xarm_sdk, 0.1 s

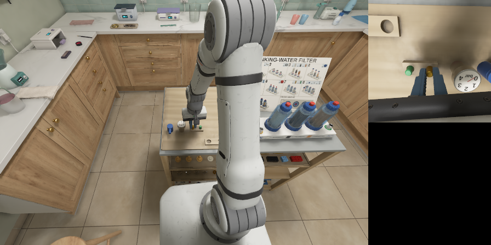R 470 48 47, 0 0 -100, -4 100 0, 12. Base. Camera -1 143 702, 60 -6 -80, -10 -100 0
arm.set_servo_cartesian([470.0, 48.5, 47.1, 179.9, -0.1, -178.0])
arm.set_gripper_position(92)
base.move(0.0, 0.0, 0.0)

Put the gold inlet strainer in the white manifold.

arm.set_servo_cartesian([468.3, 40.6, 77.9, 179.9, -0.1, -176.5])
arm.set_gripper_position(53)
